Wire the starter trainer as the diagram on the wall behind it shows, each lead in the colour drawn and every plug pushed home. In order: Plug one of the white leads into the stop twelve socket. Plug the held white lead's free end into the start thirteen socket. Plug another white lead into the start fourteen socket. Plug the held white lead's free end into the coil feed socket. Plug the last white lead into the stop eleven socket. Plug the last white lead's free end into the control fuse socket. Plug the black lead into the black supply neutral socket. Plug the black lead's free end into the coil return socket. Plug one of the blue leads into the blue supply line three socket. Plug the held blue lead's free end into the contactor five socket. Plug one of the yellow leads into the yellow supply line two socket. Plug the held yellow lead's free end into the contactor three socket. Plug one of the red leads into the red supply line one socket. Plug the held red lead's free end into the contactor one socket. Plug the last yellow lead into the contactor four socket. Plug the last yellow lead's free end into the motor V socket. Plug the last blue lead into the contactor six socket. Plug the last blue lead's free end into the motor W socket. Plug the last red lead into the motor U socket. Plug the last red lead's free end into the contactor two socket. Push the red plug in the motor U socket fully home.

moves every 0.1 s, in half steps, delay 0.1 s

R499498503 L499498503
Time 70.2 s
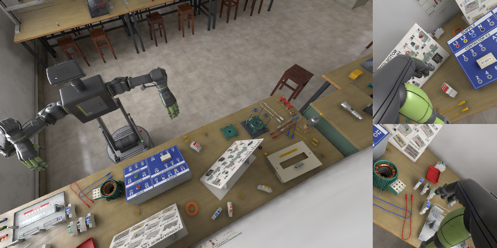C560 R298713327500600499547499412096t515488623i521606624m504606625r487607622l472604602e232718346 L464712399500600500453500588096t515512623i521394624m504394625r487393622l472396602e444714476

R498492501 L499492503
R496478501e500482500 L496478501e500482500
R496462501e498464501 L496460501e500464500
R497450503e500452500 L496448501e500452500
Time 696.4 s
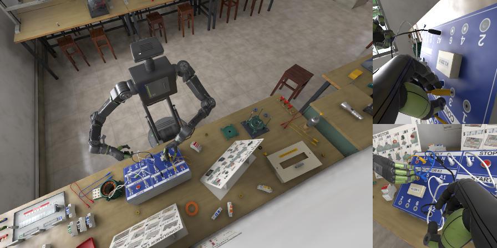C560 R397764356563560549561500421012t517528606i518566608m506543574r490541566l479539559e326758418 L462775342494556417598486484011t515467624i521441626m504441625r487441622l472439609e531752438

Lt500496500i500501500m500505500r500506500l500505500
Lt500496500m500505500r500506500l500505500
Lt500501500m500505500r500506500l500505500
Lt500499500i500502500m500501500l500505500
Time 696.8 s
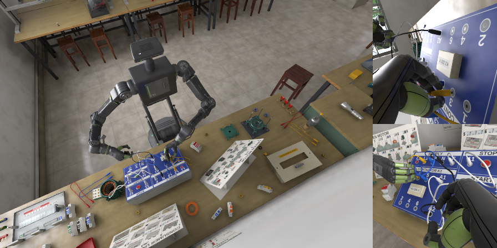C560 R397764356563560549561500421012t517528606i518566608m506543574r490541566l479539559e326758418 L462775342494556417598486484006t515465625i521441626m504446626r487448622l472445609e531752438

Lt501491497i499507498m500502498
Lt502483494i499511496m500503497
Lt502480493i499512496m500505498r500501500l500501500
Lt501485495i499510497m500503499l500501500
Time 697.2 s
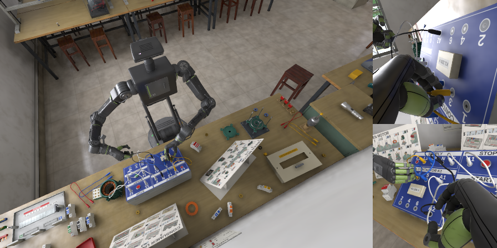C560 R397764356563560549561500421012t517528606i518566608m506543574r490541566l479539559e326758418 L463776342494556417598486484002t515462624i521442626m504448624r487450622l472448609e531752438

hold
Li499512496l500501500
Lm500503499
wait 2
L506504500
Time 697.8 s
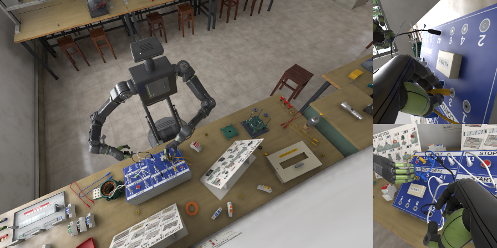C560 R397764356563560549561500421012t517528606i518566608m506543574r490541566l479539559e326758418 L462776343494556417598486484001t515461624i521441627m504449625r487451622l472449609e531752438

L511510496
L513516495t502486495i499513496r500501500
L512520493t502484494i499515495m501503498
L512520491t503482493i499516494m501504498
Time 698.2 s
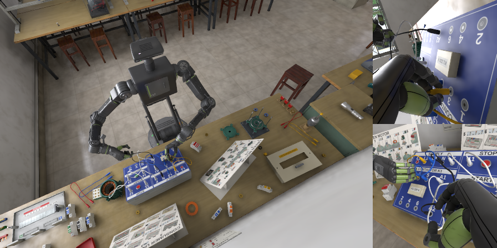C560 R397764356563560549561500421012t517528606i518566608m506543574r490541566l479539559e326758418 L463776342494555417598487484000t514460623i521440627m503449625r487451622l472449609e530753438

L510520492t503482493i500517494l500501500
L512518491
L511516489
L509516495
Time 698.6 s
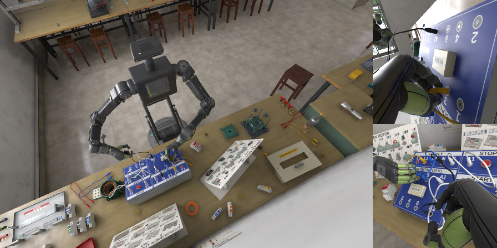C560 R397764356563561549561500421012t517528606i518566608m506543574r490541566l479539559e326758418 L464778341493555417598487484000t514458623i522439627m504449625r487452622l472450609e530753438

L506520498
L507520497
L509516496
L504506500
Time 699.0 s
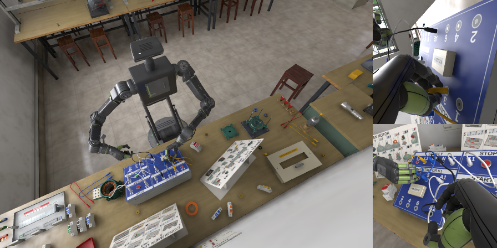C560 R397764356563561549561500421012t517528606i518566608m506543574r490541566l479539559e326758418 L464778341493555417598487484000t513458623i523439627m504449625r487452622l473450609e530753438

L500496504
L498494507
hold
hold
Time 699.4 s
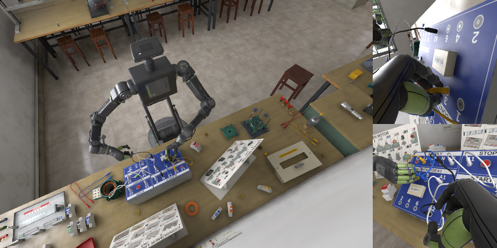C560 R397764355563560549561501421012t517528606i518566608m506543574r490541566l479539559e326758418 L464778341494556417598487484000t514458623i523439627m504449625r487452622l473450609e530753438

hold
hold
hold
Lt502490496i498512495m500499499r500496500l499495500
Lt501504500i498501498m500491501r500487500l499489501
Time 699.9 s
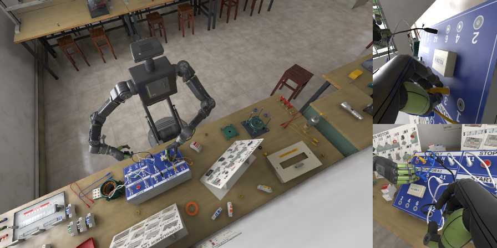C560 R397764356563560549561501421012t517528606i518566608m506543574r490541566l479539559e326758418 L464778341494556417598486484000t514458623i523439627m504449625r487452622l473450609e530753438

Lt501514501i499494498m500489500r500484500l500483500
Lt501515501m500490500r501489500l500489500
Lt501513501i499494499m500490500r500492500l501494499
Li499498500m500494501l500495500
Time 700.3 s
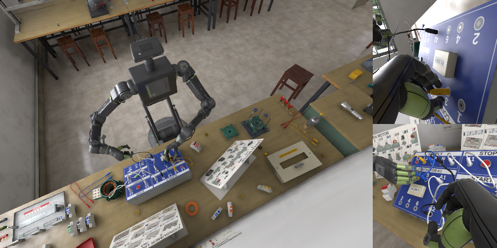C560 R397764356563560549561500421012t517528606i518566608m506543574r490541566l479539559e326758418 L463777342494556417598486484020t515471624i522434625m504438624r488437622l472435610e530753438

hold
R503492501i500499500 L500496504t499500500l500497500
R509458496506496493500t500503499i500497498m500500499 L498486522t499498500r500499500
R517420489510492488500t500501500i500499500m500501500 L495474544
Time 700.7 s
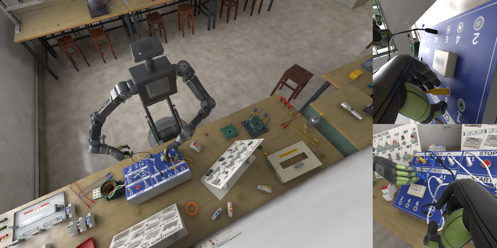C560 R397763356563560549561501421011t517528606i518566608m506543574r490541566l479539559e326757416 L463777342494556417598486484027t515475624i521433625m504433626r487433622l472431609e531753439

R529406480511490489500t501503499i501497499r500500499 L490466559
R539410474509490495500t501505498i501495498m500500497r500500497l500500497 L485462563
R548422469504492505500t500500501i500500501m500500501r500500501l500499500 L485460561502500499500
R553432465499496513500t500498501i499502501r500500501l500500501 L488458558504500500500
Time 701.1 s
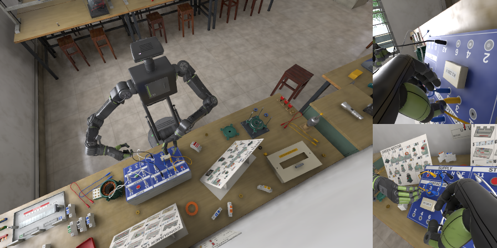C560 R404744351562552558567503426005t518532605i518561606m507544572r490541564l479539558e329747401 L461770354495556417598486485025t515473624i521433625m504433626r487432622l473430609e536752443

R560442460493500522500e552468418 L499452549506496500500
R569450457489504528500e574478414 L514442537511494500500e522464496
R577454456485508534500 L530432527515492501500
R581458454480512538500 L541426519518492502500
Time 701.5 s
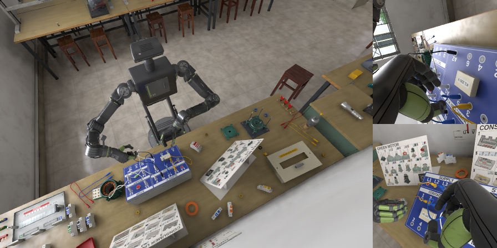C560 R417734341552565555566511425009t518529606i518564608m507544575r490541566l479539560e343740383 L462759363498560420598487487025t515473624i521433625m504433626r487432622l473430609e541745443

R579466455475516542500e574444436 L547426516518494502500
R577474456473518542500e577440443 L546424515518496502500
R574478457473520540500 L548422514519498504500
R574482457472522538500 L549422516517500504500
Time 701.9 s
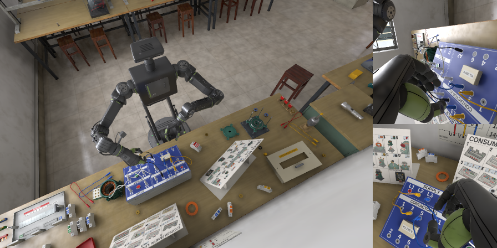C560 R433728330534586538553516417010t518529606i518564608m507544575r490541566l479539560e360727370 L471744367500570429599490490025t515473624i521433625m504433626r487432622l473430609e545734443

R574486457471522537500 L551424515515502505500
R576490458470524535500 L551424515515506505500
R576492458470526535500 L550424513513508506500
R574494459468526534500 L548424514511510507500
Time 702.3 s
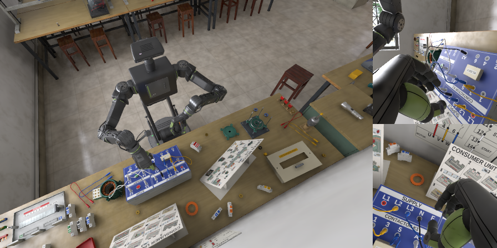C560 R448726319513598515534509406010t518529606i518564608m507544575r490541566l479539560e379717365 L482728370494578438599496486025t515473624i521433625m504433626r487432622l473430609e548725443

R555496471475520524500 L537444512508508505500
R525498488487510511500 L515474507
L501494504502500499500
hold
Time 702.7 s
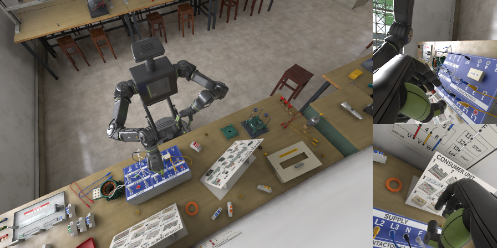C560 R457725313499600500522500402010t518529606i518564608m507544575r490541566l479539560e389713364 L488719372489581442598500481025t515473624i521433625m504433626r487432622l473430609e549722443

hold
hold
hold
L500500500
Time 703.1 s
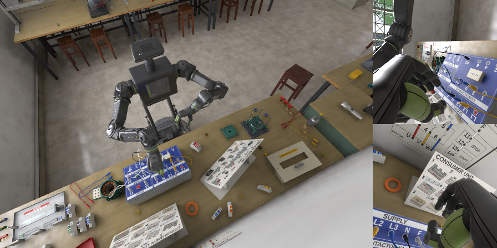C560 R456726313500600500522500402010t518529606i518564608m507544575r490541566l479539560e389714364 L488719372489581442598500481025t515473624i521433625m504433626r487432622l473430609e549721443

hold
hold
hold
Re508506499
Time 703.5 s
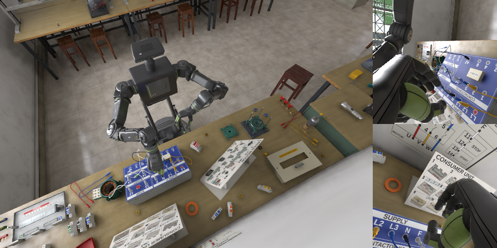C560 R456726313500600500522500403010t518529606i518564608m507544575r490541566l479539560e389714364 L488719372489581442598500481025t515473624i521433625m504433626r487432622l473430609e548722443

Re518520502 Le497504497
R501498504e529530502
R501496502e531532503 Le500494500
Re532534505
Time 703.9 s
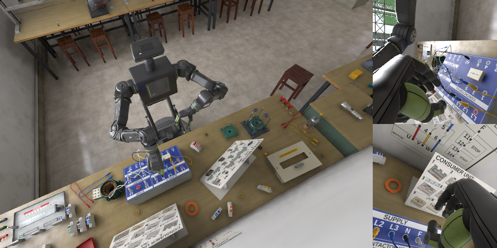C560 R456726313500600500522500403010t518529606i518564608m507544575r490541566l479539560e393719365 L488719372489581442598500481025t515473624i521433625m504433626r487432622l473430609e548722443

Re526524505
hold
hold
hold
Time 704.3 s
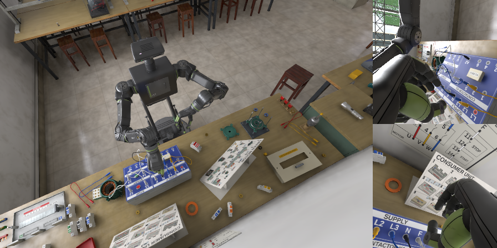C560 R456726313500600500522500403010t518529606i518564608m507544575r490541566l479539560e396722366 L488719372489581442598500481025t515473624i521433625m504433626r487432622l473430609e549721443

B500501500
B500504501
B501509501
B502514502
B502519503
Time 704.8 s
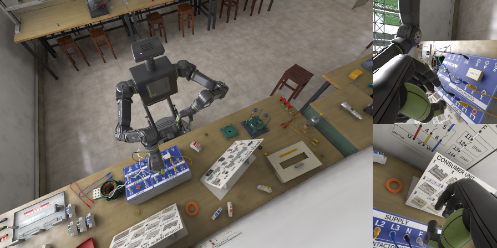C560 R458726314500600500522500403010t518529606i518564608m507544575r490541566l479539560e400722366 L490719373490581442598500481025t515473624i521433625m504433626r487432622l473430609e552721444

B502525504
B503530505
B503534506
B504538506
